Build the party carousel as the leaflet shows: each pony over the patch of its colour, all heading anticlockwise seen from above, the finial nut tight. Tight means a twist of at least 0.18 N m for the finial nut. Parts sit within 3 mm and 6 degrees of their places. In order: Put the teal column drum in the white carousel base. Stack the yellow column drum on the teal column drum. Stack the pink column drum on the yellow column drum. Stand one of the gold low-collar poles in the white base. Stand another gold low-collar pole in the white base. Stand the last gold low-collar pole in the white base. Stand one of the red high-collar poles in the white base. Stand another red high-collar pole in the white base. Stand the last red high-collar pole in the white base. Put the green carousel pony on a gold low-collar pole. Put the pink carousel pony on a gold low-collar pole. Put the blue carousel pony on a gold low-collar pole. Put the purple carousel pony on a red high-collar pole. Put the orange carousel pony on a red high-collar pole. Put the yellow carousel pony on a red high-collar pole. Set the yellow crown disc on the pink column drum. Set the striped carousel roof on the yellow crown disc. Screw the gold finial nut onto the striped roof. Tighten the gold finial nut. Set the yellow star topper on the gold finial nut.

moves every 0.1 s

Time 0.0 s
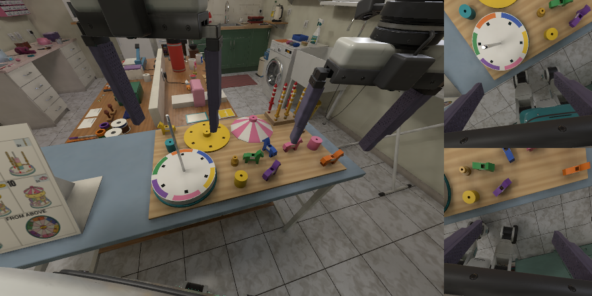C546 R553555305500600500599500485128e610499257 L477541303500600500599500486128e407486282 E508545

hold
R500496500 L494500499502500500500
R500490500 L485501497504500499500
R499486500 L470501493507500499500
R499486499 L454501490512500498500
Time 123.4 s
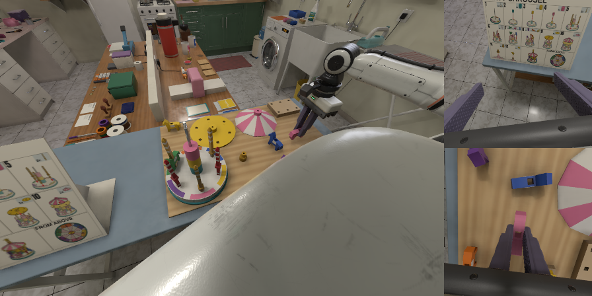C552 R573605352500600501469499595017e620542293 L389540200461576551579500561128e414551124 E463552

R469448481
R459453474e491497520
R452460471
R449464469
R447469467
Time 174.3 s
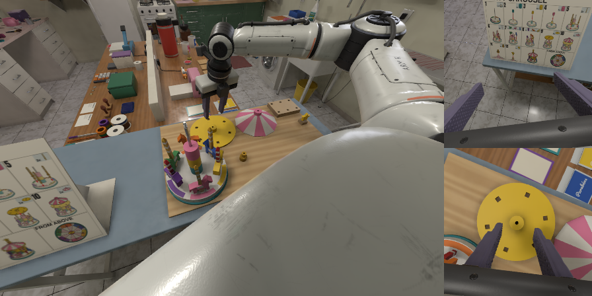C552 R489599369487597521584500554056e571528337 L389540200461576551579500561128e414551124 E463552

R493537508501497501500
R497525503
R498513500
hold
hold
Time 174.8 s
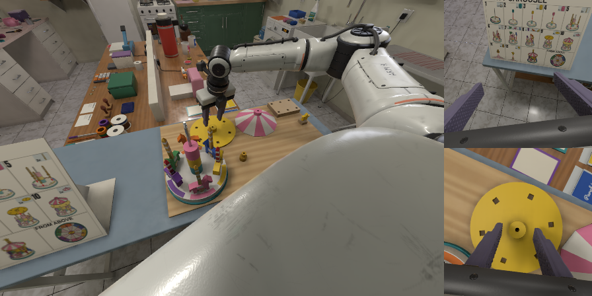C552 R487608370486597521584500555056e569532338 L389540200461576551579500561128e414551124 E463552

hold
R500505500
R500511499
R500519499
R500523500
R500520500
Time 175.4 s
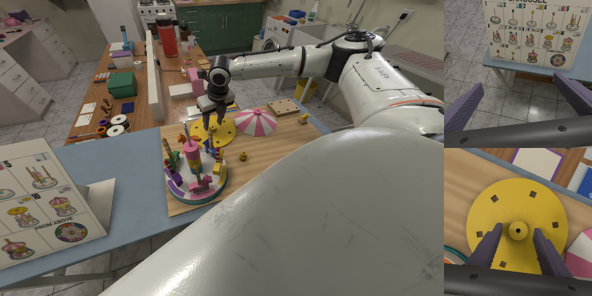C552 R487615370486597521584500555056e568535338 L389540200461576551579500561128e414551124 E463552

R500514500
hold
R500502500
R500500500
R500500500500500500460
R500500500500500500460
R500500500500500500460
hold
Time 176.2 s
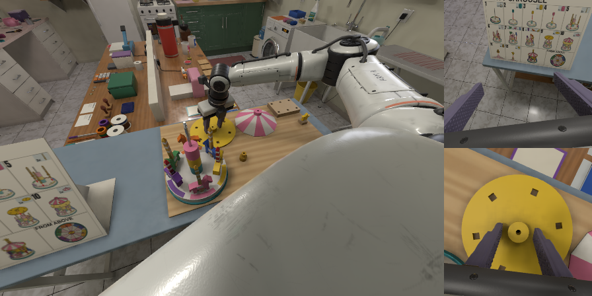C552 R487619370486597521584500555056e568537338 L389540200461576551579500561128e414551124 E463552

hold
R500500500500500500465
hold
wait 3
R500490500e501494501
R500479500e502488499
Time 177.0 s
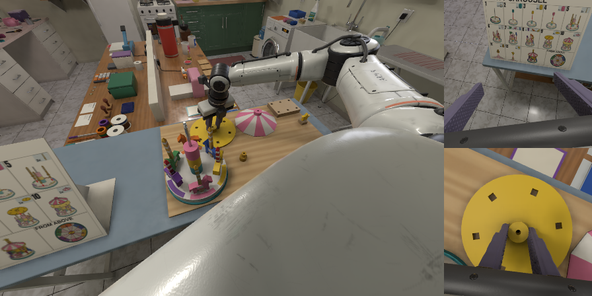C552 R487618370486597521584500555034e568536338 L389540200461576551579500561128e414551124 E463552

R499463499500499500500
R500450498
R499440497500498500500
R498436495500497500500
R498435492500496500500e500476497
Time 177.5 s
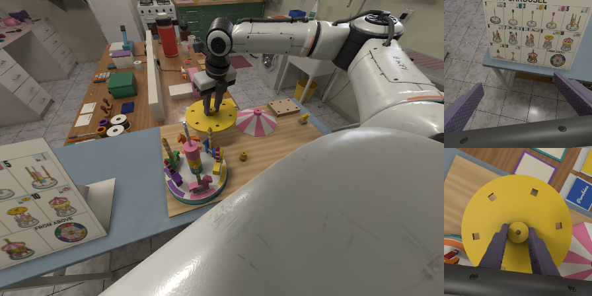C552 R487591369485597521582500557034e570527337 L389539200461576551579500561128e414551124 E463552

R497436489500494500500e497476497
R496437484500491500500e497476496
R495439478500488500500
R493444469500483500500
R491452461500479500500
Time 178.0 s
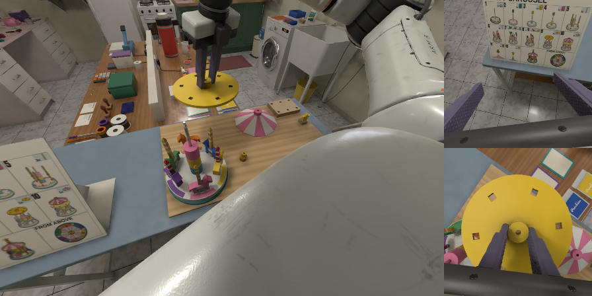C552 R485558358481597517569500573034e569514335 L389539200461576551579500561128e414551124 E463552

R489466451500474500500
R488480444500470500500
R488492441500468500500e494493499
R488499441499468500500e491494500
R489505445499471500500
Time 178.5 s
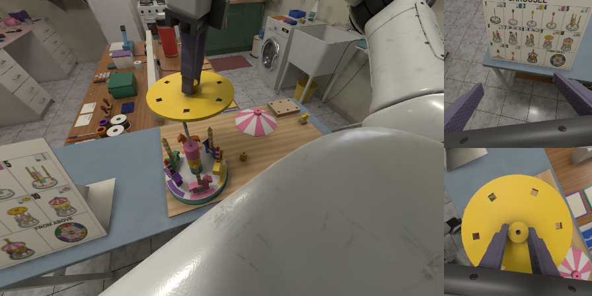C552 R479548329475597506520500598034e565510334 L389540200461576551579500561128e414551124 E463552

R490509453499475500500
R494513469499484500500
R497514485499492500500
R499509496
hold
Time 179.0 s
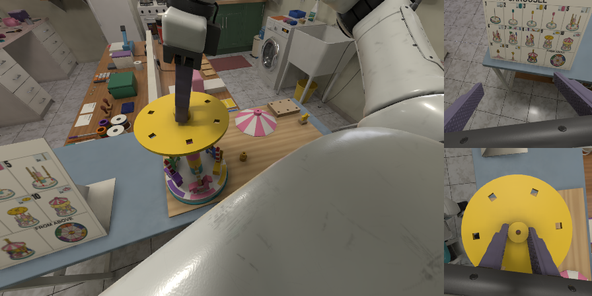C552 R476553314475597498494500600034e562511336 L389540200461576551579500561128e414551124 E463552

hold
hold
R500501500
R500502500
R499504500
R500505500
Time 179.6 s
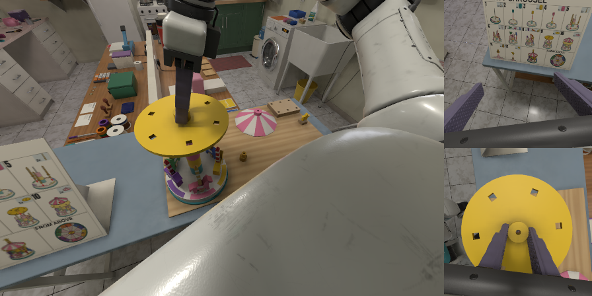C552 R476555315474597498494500600034e562512336 L389540200461576551579500561128e414551124 E463552

R500505499501500500500
R500505500
R500504500
R500502500
hold
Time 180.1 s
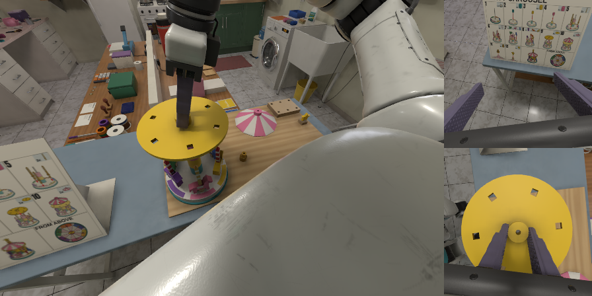C552 R476557314475597499494500600034e562513336 L389540200461576551579500561128e414551124 E463552

hold
R500506500
R500514500
R500525500
R500534500e505511502
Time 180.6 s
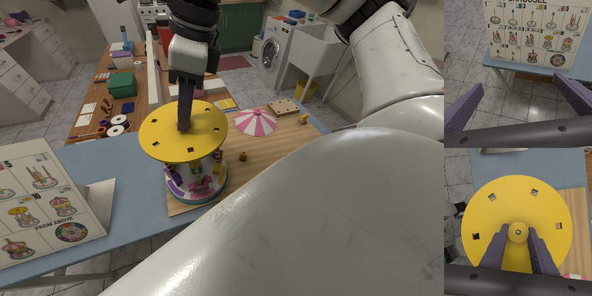C552 R475560315473596500494499600034e563515337 L389540200461576551580500561128e414551125 E463552

R501542500
R500527500499500499500
R500508499
hold
hold
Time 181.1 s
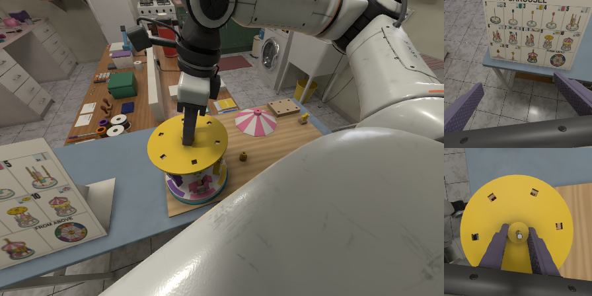C552 R476572314474597499495500600034e564519337 L389539200461576551579500561128e414551125 E463552

hold
R500500500
R500502500
R500504500
R500505500
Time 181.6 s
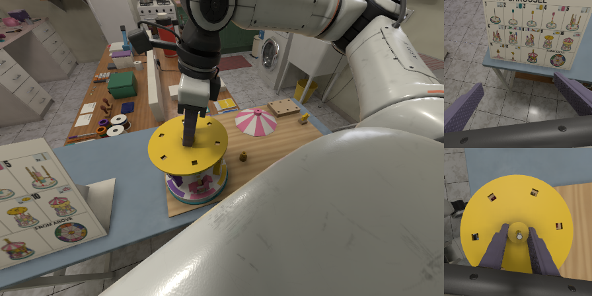C552 R476573314474597499494500600034e564519337 L389540200461576551579500561128e414551124 E463552

R500505500
R500505500
R500505500
R500505500
R500505500
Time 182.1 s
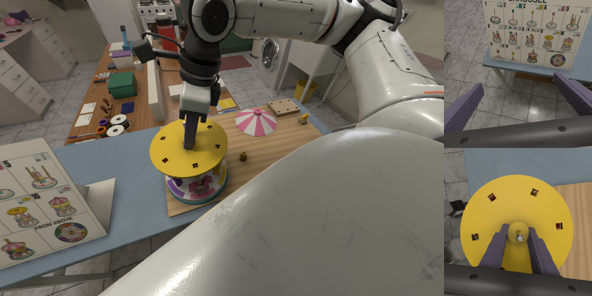C552 R476576314474597499495500600034e564521338 L389539200461576551579500561128e414551124 E463552

R500503500
hold
hold
R500500500500500500520
hold
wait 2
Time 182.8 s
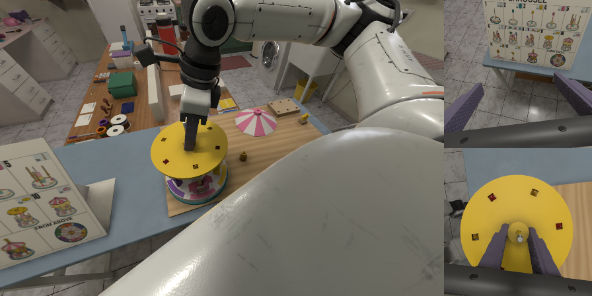C552 R476577314474597499495500600045e564521338 L389540200461576551579500561128e414551124 E463552

hold
hold
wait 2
R502493500
R506485502500499500500
R514483510500494499500
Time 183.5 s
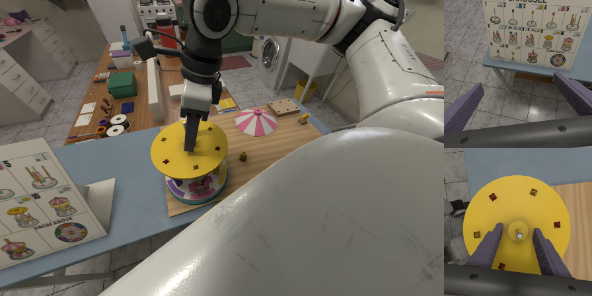C552 R477574315474597499494500600054e566520337 L389540200461576551579500561128e414551124 E463552

R522486519500488498500
R532494531501480497500
R538503540501474496500e531511492
R541511545501471496500e528510491
R541515546502471496500
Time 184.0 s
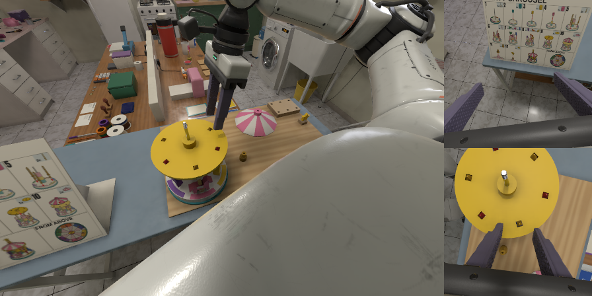C552 R494573332481598491457500590054e580525334 L389540200461576551580500561128e414551124 E463552

R540518547503471496500
R539520547504470496500
R539521547504470497500
R538521547504471497500
R537522546505472497500
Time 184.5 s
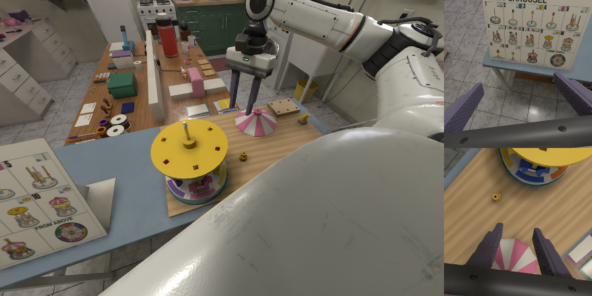C552 R515583357493599488416500554054e586530331 L389540200461576551580500561128e414551124 E463552

R536522545505472498500
R535523544505473498500e503503498
R534524544505474499500e500501500
R530525541505476499500
R526525535505479499500
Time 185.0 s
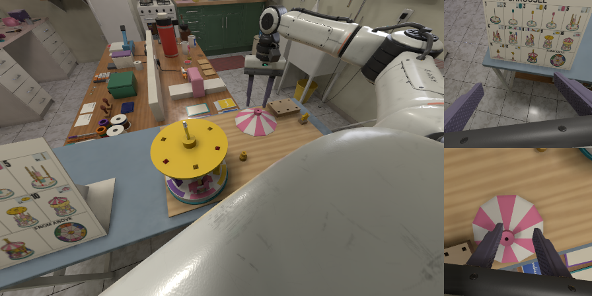C552 R534595381499600493400500508054e587532331 L389539200461576551580500561128e414550124 E463552

R516522523504486499500
R508517512503493500500
R502510505502497500500
hold
hold
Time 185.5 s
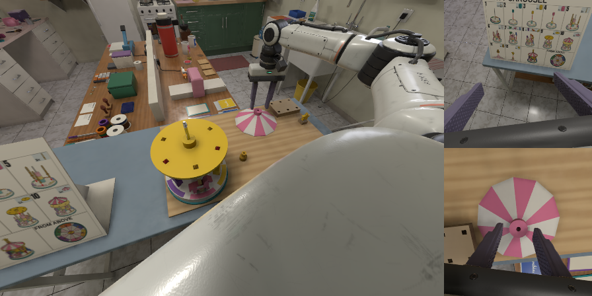C552 R539603387500600496400500494054e586534331 L389539200461576551580500561128e414550124 E463552

hold
R499506500
R499513499
R499515499
R500513500
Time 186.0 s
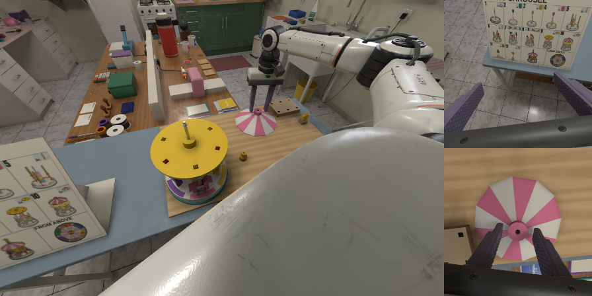C552 R539607387500600497400500494054e586535331 L389539200461576551579500561128e414550124 E463552

hold
R500502500
hold
R500500500500500500460
R500500500500500500460
R500500500500500500460
hold
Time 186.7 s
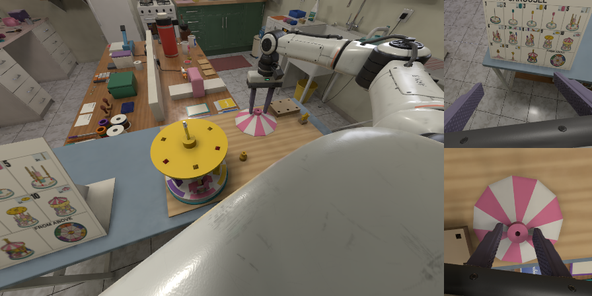C552 R539609387500600497400500494046e586536331 L389539200461576551579500561128e414550124 E463552

R500500500500500500460
R500500500500500500490
R500500500500500500490
R500500500500500500490
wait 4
R500491500
R499479499
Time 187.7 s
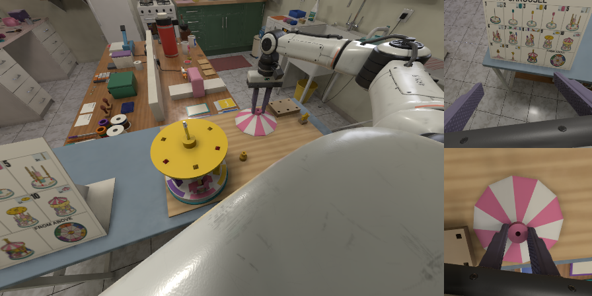C552 R539608387501600497400500494034e586536331 L389539200461576551579500561128e414550124 E463552

R497462498
R495449495
R491441490e497484501
R486440484e494481502
R481442478e491481503
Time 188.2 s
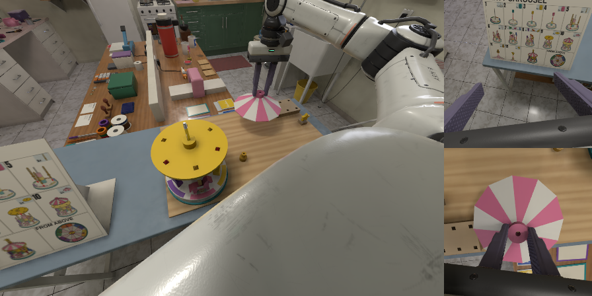C552 R535581383500600497400500494034e585529331 L389540200461576551580500561128e414551124 E463552

R477446473
R472451468
R468456464e487478502
R465462460e485468500
R463466457e486463496
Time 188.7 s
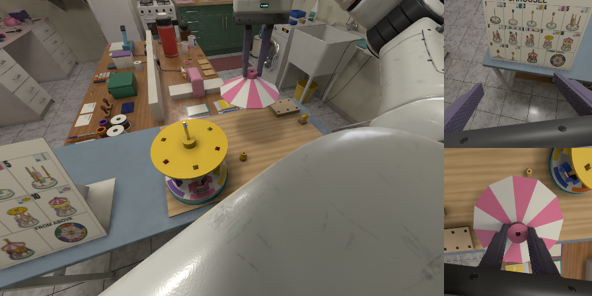C552 R519555365501600498400500494034e579517332 L389540200461576551579500561128e414551124 E463552

R461471456e484463494
R460475455e480466494
R459479454e476472496
R459482453e473477497
R459487453e470480497
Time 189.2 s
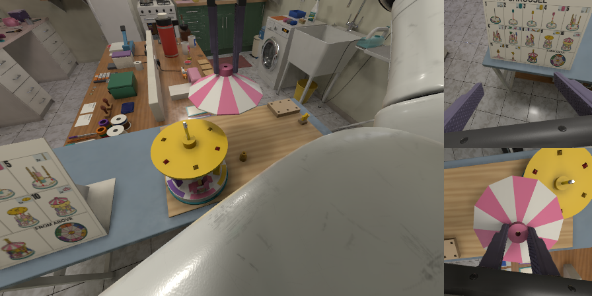C552 R498542340501600497400501494034e567500330 L389540200461576551579500561128e414551124 E463552

R459491454e468482497
R460500456e468485497
R463510459e470490497
R471524467e477499500
R480534477e485506504
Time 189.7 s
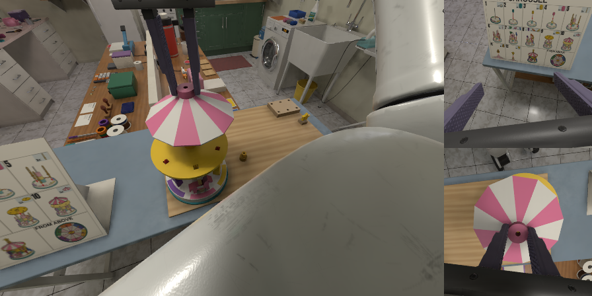C552 R479545318501600498400501494034e551493328 L389540200461576551579500561128e414551125 E463552

R490532489e493508506
R496524496e499508505
R499513499e501505503
hold
hold
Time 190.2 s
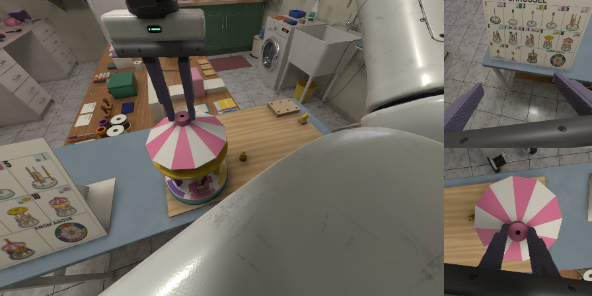C552 R476555314500600497400500494034e549496330 L389540200461576551579500561128e414551124 E463552

hold
R500499501
R501497501
hold
R501501500
R500505500
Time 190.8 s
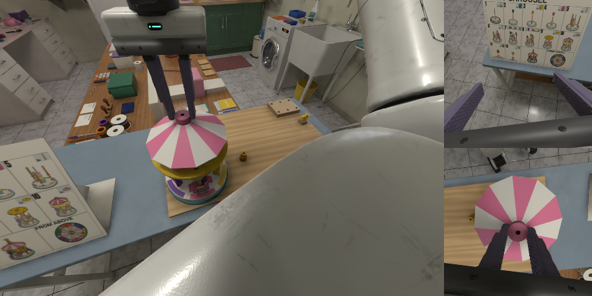C552 R476555314500600497400500494034e549496330 L389540200461576551579500561128e414551124 E463552

R500506500
R500506500
R500506500
R500505500
R500505500
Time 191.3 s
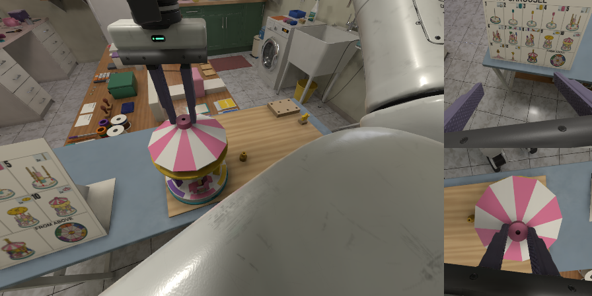C552 R476558315500600497400500494034e549498331 L389540200461576551579500561128e414551124 E463552

R500506500
R500506500
R500505500
R500505500
R500505500
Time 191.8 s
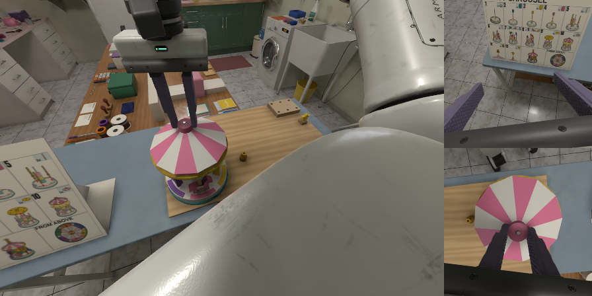C552 R476561315500600497400500494034e549499331 L389540200461576551579500561128e414551124 E463552

R500506500
R500506500
R500504500
R500502500
hold
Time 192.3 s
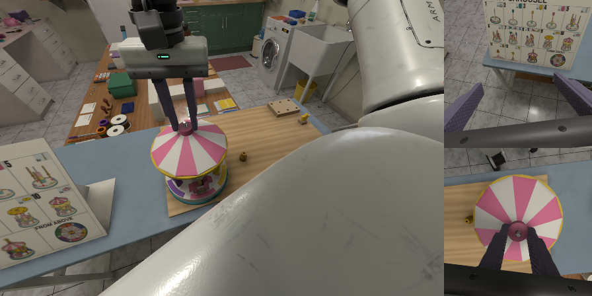C552 R476564315500600497400500494034e549500332 L389540200461576551579500561128e414551124 E463552

hold
R500500500
hold
hold
hold
R500500500500500500520
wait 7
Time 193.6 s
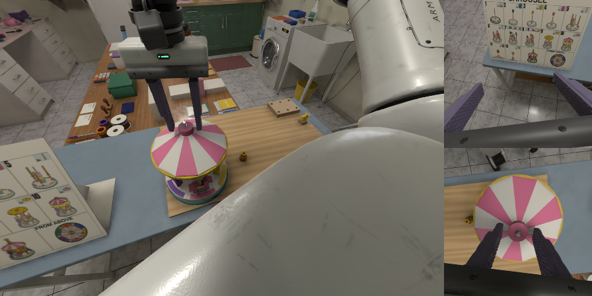C552 R476564315500600497400500494054e549500332 L389540200461576551579500561128e414551124 E463552

R500493500
R501484501
R507474503500497500500
R514470505500493500494
R527479511501486500500e525499498
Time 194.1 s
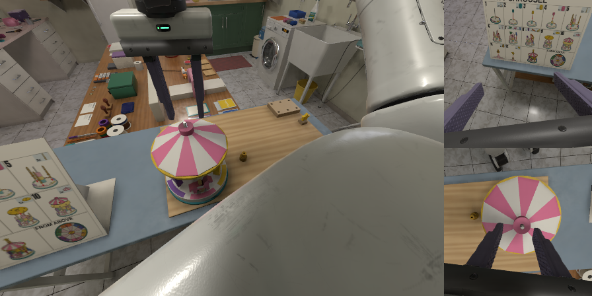C552 R479554316500600497401500489054e552498331 L389540200461576551580500561128e414551124 E463552

R539494516501479500500e536509501
R547511520501475500500e545522503
R551524521501474500500e549531502
R548533520501475500500e548534498
R542538517500477500500e544535495
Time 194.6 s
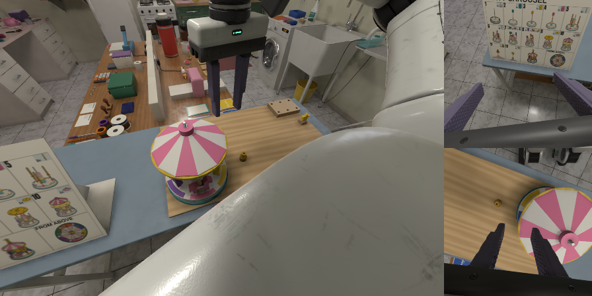C552 R503561326500600499415499448048e576510331 L389540200461576551580500561128e414551124 E463552

R535544514500481499500e536532493
R528548511501485499500e531527491
R520551508501489500500
R514551506501492500500
R509551504500495500500
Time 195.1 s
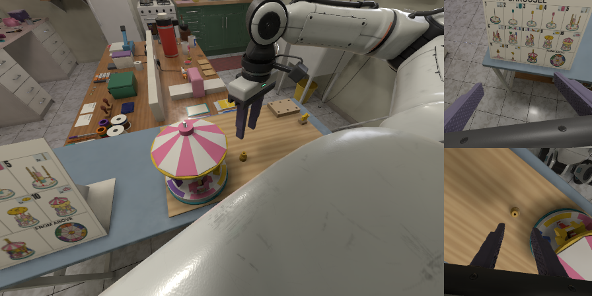C552 R517587332500600500432500427048e592525327 L389540200461576551580500561128e414551124 E463552

R505547502500497500500
R503536501
R501524500
R500511500
R500503500
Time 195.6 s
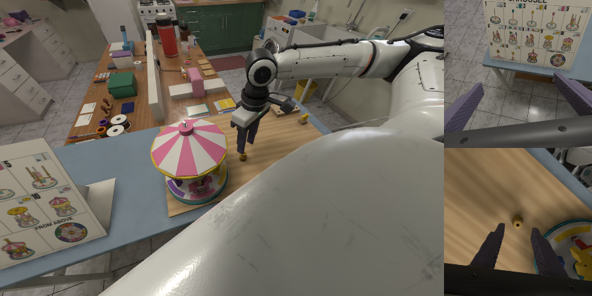C552 R519604332500600500434500425048e593530327 L389540200461576551579500561128e414551124 E463552

hold
hold
R500504500
R500510500
R500520500
R500528500
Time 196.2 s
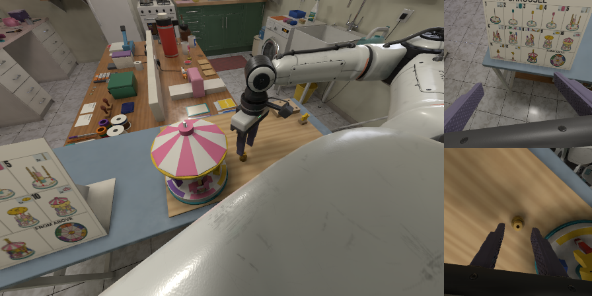C552 R519609332500600500434500425048e593532327 L389540200461576551579500561128e414551124 E463552

R500530500e495504503
R500527500e495502503
R500519501
R500512500
hold
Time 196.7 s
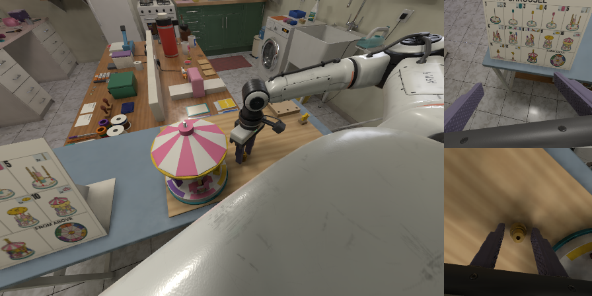C552 R519621332500600500434500425048e591533328 L389540200461576551579500561128e414551124 E463552

R500502500
hold
R500500500500500500460
R500499500500500500460
R500499500500500500460
hold
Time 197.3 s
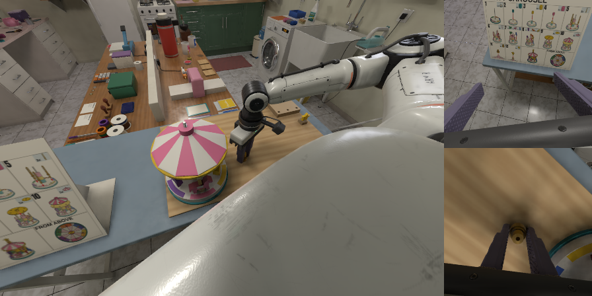C552 R519621332500600500434500425029e591533328 L389540200461576551579500561128e414551124 E463552

R500500500500500500469
hold
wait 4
R500492500
R500481500
R499466499
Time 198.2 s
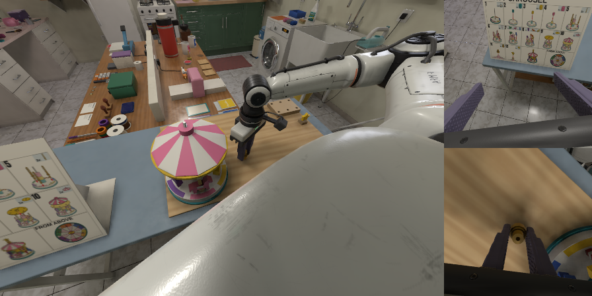C552 R519616332500600500434500425029e592533328 L389540200461576551579500561128e414551124 E463552

R497453499500499500500
R494445498500498500500
R491441497500497500500
R487440495500495499500e484478507
R482442492499493499500e478473509
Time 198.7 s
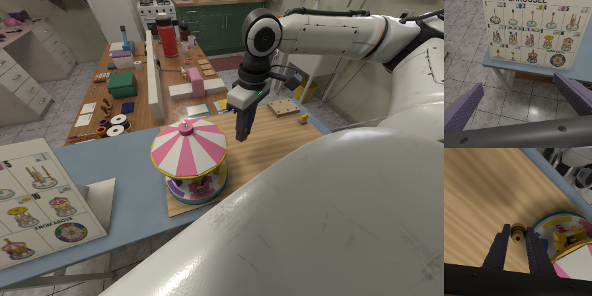C552 R514585330499600501438500421029e590525328 L389540200461576551579500561128e414551124 E463552

R474445489499491499500e470470511
R468449487499489500500e465469510
R461455485500487500500
R456461482500485500500
R453468480500483500500
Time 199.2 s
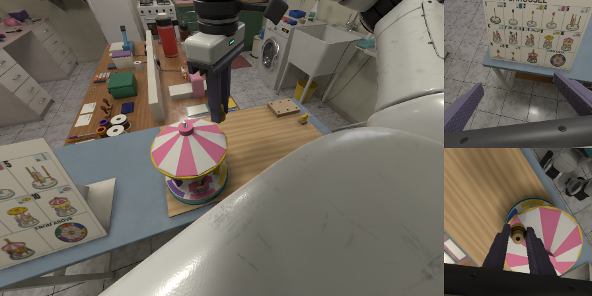C552 R494560322500600500459500409029e569509333 L389540200461576551579500561128e414551124 E463552

R452474480500483500500e449477501
R457482482500485501500e456482498
R465491486500488501500e466489497
R479502492499493501500
R491508497
